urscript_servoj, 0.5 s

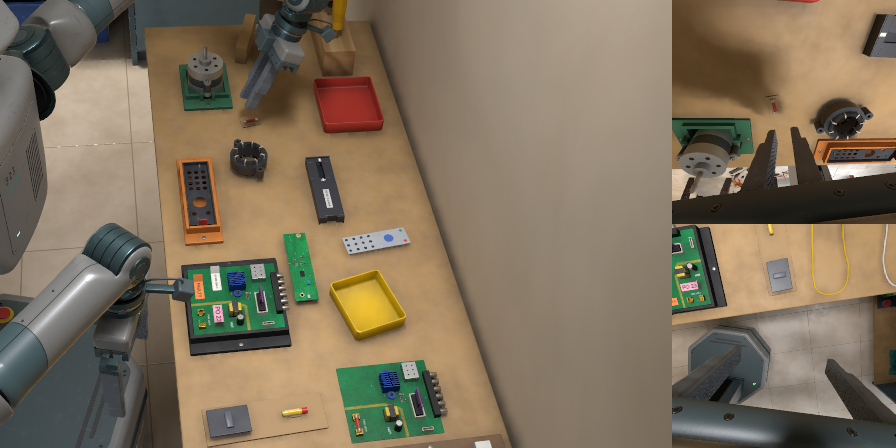R joints 136 67 -108 131 -61 98 -118, 394 -342 951, 0 0 -100, 0 -100 0, 128. L joints 110 68 -104 104 -59 103 -114, 453 407 861, -37 -20 -91, 47 -88 1, 22. Torso joints 503. Camera 670 -1150 2207, 0 68 -73, 99 11 10
servoj([2.3697, 1.1768, -1.8852, 2.2790, -1.0679, 1.7050, -2.0536]) # right
rq_move(0) # right
servoj([1.9175, 1.1893, -1.8095, 1.8111, -1.0316, 1.8005, -1.9895]) # left
rq_move(212) # left
set_torso([0.503])

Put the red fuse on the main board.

servoj([1.8886, 1.2167, -1.8169, 1.7984, -1.0659, 1.7930, -2.0107]) # left
